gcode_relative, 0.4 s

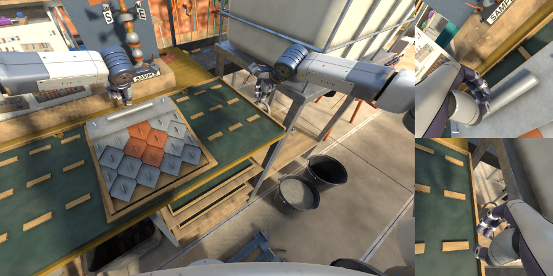R 691 -273 141, 0 0 -100, 100 -5 0, 20, tips 15 29 124, 24 64 125, 6 64 125, -10 40 66, -22 39 59. L 665 254 158, -5 13 -99, -89 -46 -2, 0, tips 17 -46 118, 22 -63 123, 6 -59 121, -10 -41 63, -21 -39 57. Base. Camera 128 -6 559, 65 -5 -76, -8 -100 0

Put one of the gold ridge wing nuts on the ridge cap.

T1 G91 G1 X0.0 Y0.0 Z0.0 A0.0 B0.0 C0.0 S20.2
T2 G91 G1 X0.1 Y-0.1 Z8.5 A0.0 B0.0 C0.0 S34.5
T2 M100 (thumb) -1.8 16.6 5.5
T2 M100 (index) 0.8 -6.3 1.9
T2 M100 (middle) 0.3 -7.5 2.3
T2 M100 (ring) 0.0 0.0 1.3
T2 M100 (little) -0.5 -0.3 1.5
